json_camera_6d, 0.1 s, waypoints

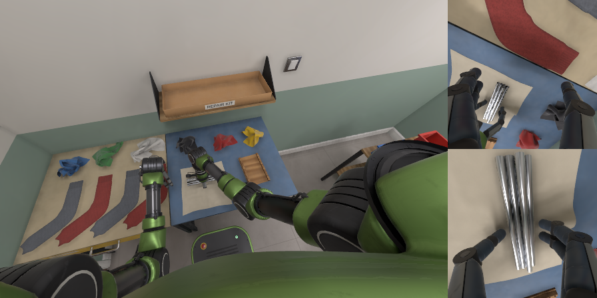R -123 177 976, -4 36 93, -22 -91 34, 54, tips 0 -36 146, 12 35 147, -12 35 147. L -326 136 875, 0 52 85, -56 -71 43, 126, tips 0 75 145, 12 -74 147, -12 -74 147. Base. Camera 1730, 0 -52 -85
{"right": {"position": [-0.123, 0.177, 0.976], "rotation": [-0.974, 0.191, -0.121, -0.222, -0.914, 0.341], "gripper": 0.054, "thumb": [0.000, -0.036, 0.146], "index": [0.012, 0.035, 0.147], "middle": [-0.012, 0.035, 0.147]}, "left": {"position": [-0.326, 0.136, 0.875], "rotation": [-0.831, 0.475, -0.288, -0.556, -0.709, 0.434], "gripper": 0.126, "thumb": [0.000, 0.075, 0.145], "index": [0.012, -0.074, 0.147], "middle": [-0.012, -0.074, 0.147]}, "base": [0.000, 0.000, 0.000]}

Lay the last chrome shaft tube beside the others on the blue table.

{"right": {"position": [-0.123, 0.177, 0.978], "rotation": [-0.974, 0.192, -0.119, -0.224, -0.885, 0.408], "gripper": 0.054, "thumb": [0.000, -0.036, 0.146], "index": [0.012, 0.035, 0.147], "middle": [-0.012, 0.035, 0.147]}, "left": {"position": [-0.326, 0.136, 0.875], "rotation": [-0.828, 0.481, -0.289, -0.561, -0.705, 0.434], "gripper": 0.126, "thumb": [0.000, 0.075, 0.145], "index": [0.012, -0.074, 0.147], "middle": [-0.012, -0.074, 0.147]}, "base": [0.000, 0.000, 0.000]}
